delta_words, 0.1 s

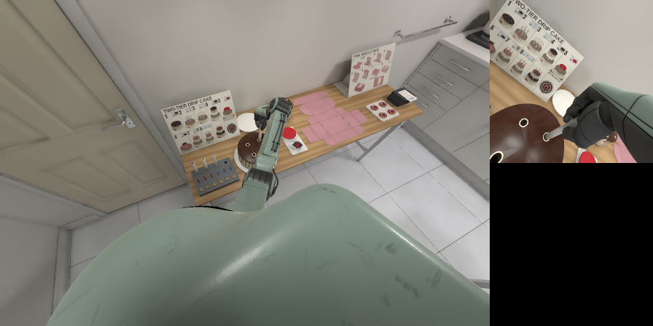R 90 746 667, 5 100 2, -41 0 91, 8, tips 20 41 148, 30 66 150, 8 69 150, -14 50 73. Base. Head -44 60. Camera 1751, 0 87 50, 100 0 0

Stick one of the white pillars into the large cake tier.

R left 2 down 6 tipaway 0 close 8t500503499i500498499m500498499r500500500
